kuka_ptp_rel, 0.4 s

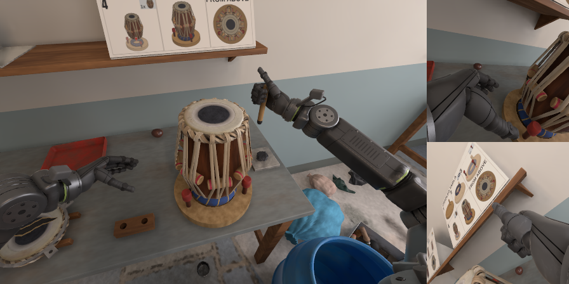R joints 26 62 -20 108 138 -17 21, 554 -221 1053, 18 98 10, 97 -19 12, 0, tips 56 79 67, 19 38 50, 5 35 49, -10 34 48, -25 40 52. L joints 25 57 -26 132 65 -51 73, 452 112 918, -4 -81 -59, -100 0 6, 76, tips 13 5 104, 17 -83 106, 3 -83 105, -11 -84 102, -23 -84 88. Torso joints 613. Base. Head -14 43. Camera 133 -21 1289, 71 -18 -68, -24 -97 0

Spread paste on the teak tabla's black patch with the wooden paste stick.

R: PTP_REL {A1 20.12, A2 2.04, A3 -11.51, A4 1.61, A5 -0.91, A6 -4.69, A7 12.37}
R: SET_little({little_x 0.0, little_y -0.3, little_z -0.9})
L: PTP_REL {A1 0.06, A2 0.00, A3 0.01, A4 0.00, A5 0.04, A6 -0.05, A7 0.02}
